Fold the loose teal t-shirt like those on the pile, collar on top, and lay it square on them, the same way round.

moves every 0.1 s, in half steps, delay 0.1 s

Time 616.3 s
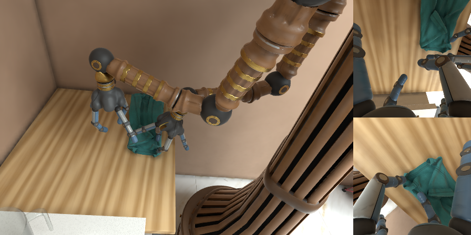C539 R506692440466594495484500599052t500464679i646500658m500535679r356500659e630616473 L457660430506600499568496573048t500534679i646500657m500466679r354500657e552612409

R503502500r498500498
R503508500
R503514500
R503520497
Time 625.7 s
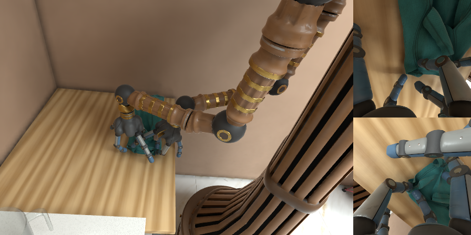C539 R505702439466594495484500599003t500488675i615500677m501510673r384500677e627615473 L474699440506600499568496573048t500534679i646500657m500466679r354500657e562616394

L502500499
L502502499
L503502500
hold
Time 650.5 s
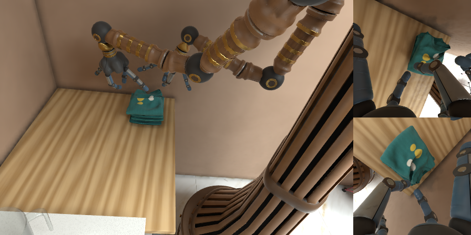C539 R506655519466594508498491600017t500482679i643500660m500519679r357500660e628615483 L455653497518595525537470588017t500518679i646500657m500482679r354500658e540595441

R506500510491504505500t500504500i503500497m500496500r497500497 L531512478502482496500t500497499m500503499
R505502509492502507500t500502502 L544516483502480496500t500493496i498500502m500510495r503500503
R505502506492502507500t500501502m500500503 L555518487502478496500t500498499i499500500m500502499r500501500
R504502505t500502499i499500501m500497499r496500496 L566524487502478496500t500495498i498500502m500507497r503500503
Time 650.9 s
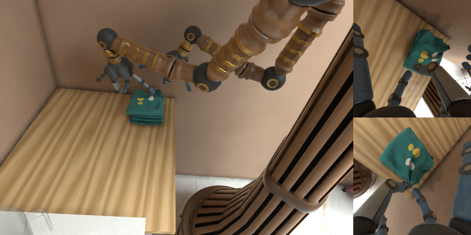C539 R507655521462592503500497600009t500486679i646500658m500514678r359500662e630616483 L462656493516594529522468592003t500512677i646500658m500489677r355500658e551601435

R501504502t500507496i494500505m500489494r499500499 L573526486502480496500t500492496i495500504m500511493r506500505
R499508498t500501500i500499500m500499500r497500497 L572530485502480496500t500490494i493500506m500515491r508500506
R497512500t500498502i502500499r497500497 L565532489503478495500t500503502i504500496m500496502r497500497
R496514501t500497502r497500497 L553534494502484496500t500499500i502500498m500502499r498500498
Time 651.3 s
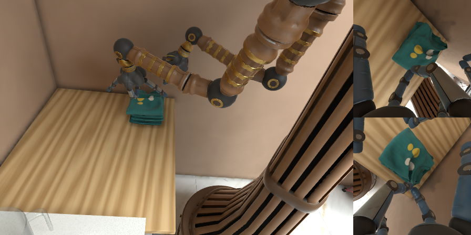C539 R507657521461592502501498600001t500489678i644500659m500509677r360500663e629616483 L477662490513594532506467594000t500508676i639500664m500493674r362500664e563610422

R496514501r497500497 L543536500503492497500t500494497i499500501m500509495r505500503
R493516501r497500497 L534540508502496499500t500491495i492500506m500513493r508500506
R493520501i501500499 L529542512t500502501i504500497m500496502r495500496
R493520501r495500496 L523540511t500504503i507500494m500494504r492500494
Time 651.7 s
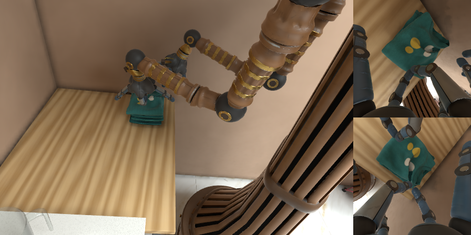C539 R505661522461592502501498600005t500487679i645500659m500512679r363500665e628616484 L486671491512593534499466594000t500509676i637500665m500494675r364500665e567613413

R494520500 L514536507r491500493
R493520498r495500496 L507534502
R492520499r495500496 L504530499
R492518499r496500496 L502526499
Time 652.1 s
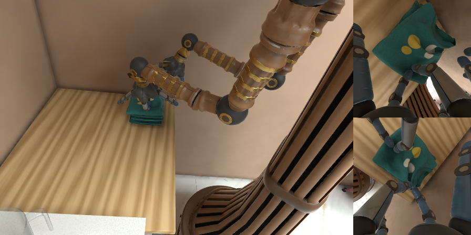C539 R503666522461592502501498600005t500487679i644500659m500512679r358500661e627615484 L488679492512593534499466594005t500512679i646500658m500488679r353500657e567613412

R493518501 L502522499
R493516501r496500496 L502518499
R494512500 L502514499
L502510499m500498501
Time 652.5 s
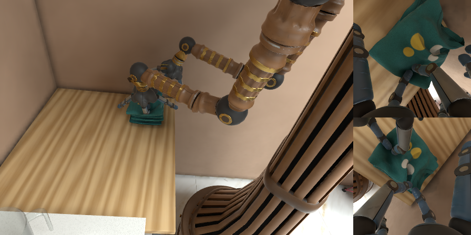C539 R501670523461592502501498600005t500487679i644500659m500512679r358500661e626615484 L488684492512593534499466594003t500512679i646500658m500490678r353500657e567613412

R500500500
L503502500m501494503
hold
R502500499 Lt500500499m501493504
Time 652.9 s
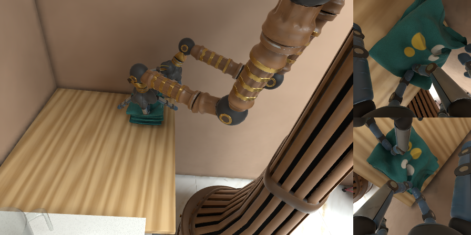C539 R501670523461592502501498600005t500487679i644500659m500512679r358500661e626615484 L488684492512593534499466594002t500513679i646500658m500491677r353500657e567613412

R502506499 Lm501492504
R502512499 Lm501491505
R502518499 Lm501491505
R502520499 Lm501490505
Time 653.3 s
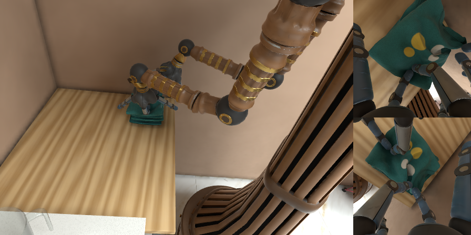C539 R501673522461592502501498600005t500487679i644500659m500512679r358500661e626615484 L488684492512593534499466594003t500513678i646500658m500490677r353500657e567613412

R502520499
R503520500 Lm501489506
R503518500 Lm502489506
R501514502 Lm502488506
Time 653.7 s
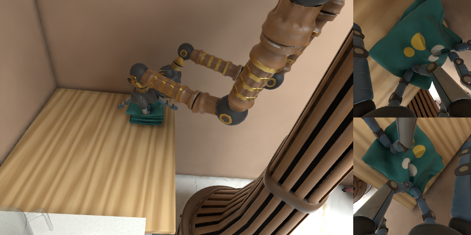C539 R501677523461592502501498600005t500487679i644500659m500512679r358500661e626615484 L488684492512593534499466594003t500513678i646500658m500490678r353500657e567613412

R501512502 Lm502488506
R501510504 Lm502487506
R501506510503500500500
R500504516504502499500 Lm502486506
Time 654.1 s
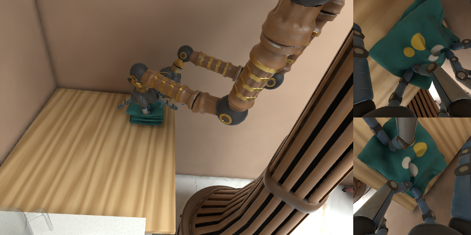C539 R501680524461592503501498600005t500487679i644500659m500512679r358500661e626615484 L488684493512593534499466594003t500513678i646500658m500490678r353500657e567613412

R502504517
R503504519503502497500 Lm501486507
R504504520506502498500 Lm501485507
R503502519509502498500
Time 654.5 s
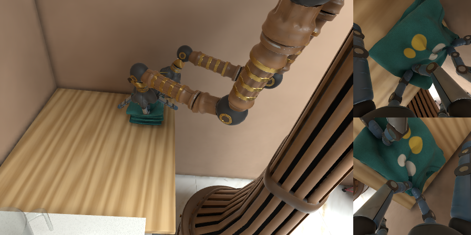C539 R501681528463593506503495600005t500487679i644500659m500512679r358500661e625615485 L488684493512593534499466594004t500513678i646500658m500489678r353500657e567613412

R503502516510502496500
R502500514510502496500 Lm502485507
R504500510510502496500 Lm502484507
R502500506509502498500
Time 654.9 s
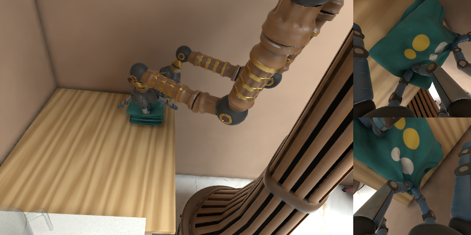C539 R502682532465593513504487599005t500487679i644500659m500512679r358500661e624615485 L488684493512593534499466594004t500513678i646500658m500489678r353500657e567613412

hold
Lm502483507
R502490499
R502480499
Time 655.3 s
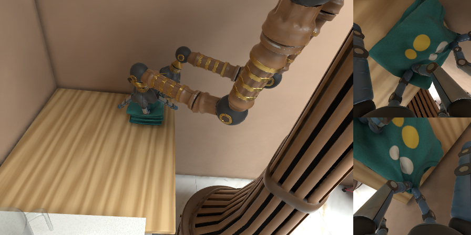C539 R502681532466593515504485599005t500487679i644500659m500512679r358500661e624615485 L488684493512593534499466594004t500513678i646500658m500488678r353500657e567613412

R502472499
R502468499 Lm502483508
R503464500
R504460499 Lm502482508
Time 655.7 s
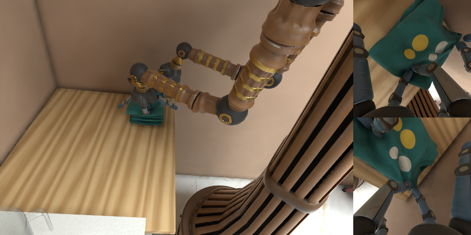C539 R502674532465593515504485599005t500487679i644500659m500512679r357500661e624615485 L488684493512593534499466594005t500513678i646500658m500488679r353500657e567613412

R505460493
R505460488
R507462483
R509464476
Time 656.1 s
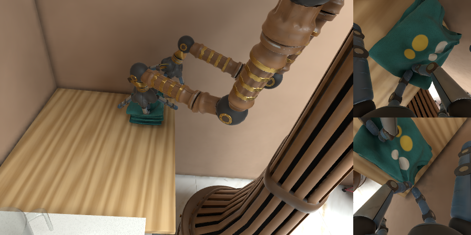C539 R503666530465593515504485599006t500487679i644500659m500512679r357500661e625615484 L488684493512593534499466594005t500513678i646500658m500488679r353500657e567613412

R507468475
R507472478 Lm502481507
R505484488
R502494496
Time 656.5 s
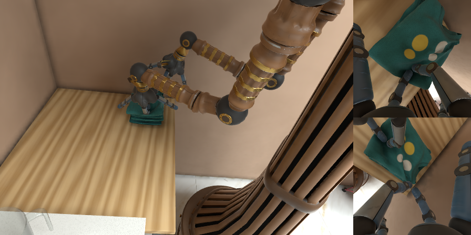C539 R505660526465593515504485599006t500487679i644500659m500512679r357500661e626615483 L488684493512593534499466594005t500513678i646500658m500488678r353500657e567613412

hold
Lm501481508
hold
L502506496t500499499m500496502r501500501
L502504496t500496498i498500502m500505498r503500503
L505504496t500493496i493500506m500510494r508500506
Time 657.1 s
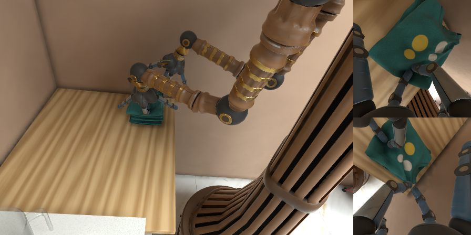C539 R505660526466593515504485599006t500487679i644500659m500512679r357500661e626615483 L488684493512593534499466594004t500512678i646500658m500488678r354500658e567613412

L506502498t500493496i490500508m500510494r509500508
L509498498t500496498i491500507m500506496r508500506
L510498496i492500506r508500506
L510498496i492500506r508500506
